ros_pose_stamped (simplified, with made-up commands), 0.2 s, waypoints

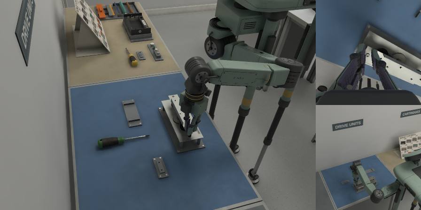R 507 364 103, 0 0 -100, 47 -88 0, 13. Base. Camera 831 999 814, -23 -72 -66, -96 28 2
pose: {position: {x: 0.5066, y: 0.3639, z: 0.1032}, orientation: {x: 0.971, y: 0.241, z: 0.000, w: 0.000}}
gripper: {position: 0.0130}
base: {forward: 0.0000, left: 0.0000, turn_left: 0.000}

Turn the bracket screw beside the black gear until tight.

pose: {position: {x: 0.5025, y: 0.3639, z: 0.1022}, orientation: {x: 0.873, y: 0.487, z: 0.000, w: 0.000}}
gripper: {position: 0.0129}
